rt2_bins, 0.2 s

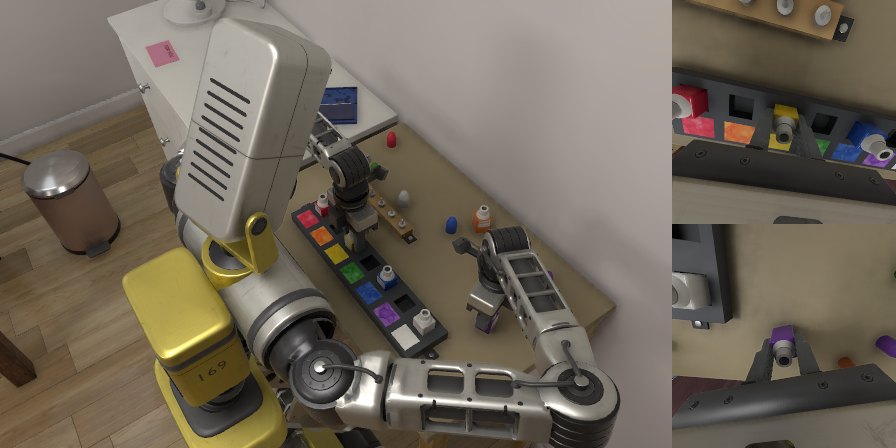R 406 -184 35, 0 0 -100, 95 31 0, 29. L 307 108 40, 0 0 -100, -2 -100 0, 29. Base. Camera -85 -517 962, 32 56 -76, 83 -55 -6

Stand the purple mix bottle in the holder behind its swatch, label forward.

0 128 128 128 128 129 128 200 128 128 127 128 128 128 200 128 128 128
